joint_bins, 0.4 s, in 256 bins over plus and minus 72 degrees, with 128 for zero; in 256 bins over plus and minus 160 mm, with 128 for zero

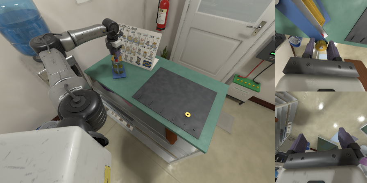R joints 101 62 -90 109 98 -97 47, 479 -335 299, 0 0 -100, 0 -100 0, 94. L joints 87 127 -88 94 -88 89 -166, 98 758 223, 0 0 -100, 73 -68 0, 39. Torso joints 410. Base. Head 83 53. Camera 169 74 672, 7 60 -80, 99 -12 0

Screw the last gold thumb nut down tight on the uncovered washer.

128 128 128 128 128 128 128 255 125 128 136 130 130 133 131 106 128 128 128 128 128 128
